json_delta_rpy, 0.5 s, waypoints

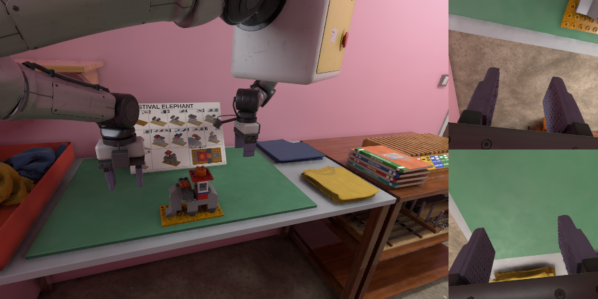R 158 -81 181, 0 0 -100, 79 -61 0, 71. L 261 318 197, 0 0 -100, -61 -79 0, 50. Base. Camera -194 586 486, 51 -77 -38, -83 -56 4

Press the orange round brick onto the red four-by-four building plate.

{"right": {"position": {"x": 0.3, "y": 0.2, "z": 0.2}, "rotation": {"roll": 0.0, "pitch": 0.0, "yaw": 0.3}}, "left": {"position": {"x": -62.4, "y": 39.5, "z": -15.2}, "rotation": {"roll": 0.2, "pitch": -0.1, "yaw": 0.6}}, "base": {"forward": -0.1, "left": -0.2, "turn_left": 0.0}}
